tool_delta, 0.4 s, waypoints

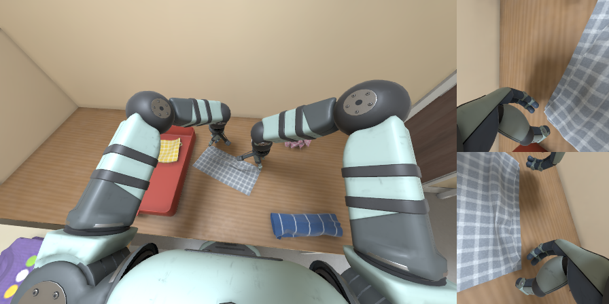R 136 587 340, 24 90 -35, -3 37 93, 35, tips 13 15 105, 20 63 105, 5 62 106, -8 34 55. L -76 587 465, -51 85 -16, -43 -41 -80, 35, tips 13 -16 104, 20 -63 105, 5 -63 105, -8 -34 55. Base. Head 5 55. Camera 638, 0 82 57, 100 0 0

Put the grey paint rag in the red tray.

R508508460488503465500t500500500i500500500m500501500r500500500 L515535473505522456500t500500500i500500500m500500500r500500500 B500500500
